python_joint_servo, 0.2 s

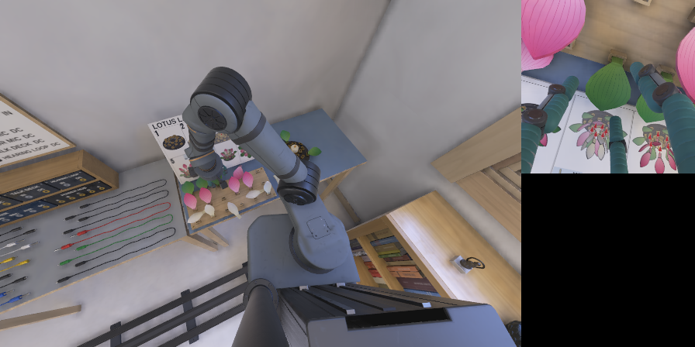R joints -16 -53 33 127 -55 18 34, 393 344 51, 25 8 -96, -95 20 -23, 71. Torso joints 691. Base. Head -4 61. Camera 5 164 759, 48 -3 -88, -7 -100 0
arm.servo_j([-0.272, -0.929, 0.572, 2.224, -0.960, 0.309, 0.591])
arm.gripper.move(0.071)
torso.move(0.691)
base.move(0.000, 0.000, 0.000)
head.move(-0.070, 1.066)

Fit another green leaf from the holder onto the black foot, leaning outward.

arm.servo_j([-0.233, -0.975, 0.614, 2.198, -1.009, 0.297, 0.655])
head.move(-0.073, 1.065)
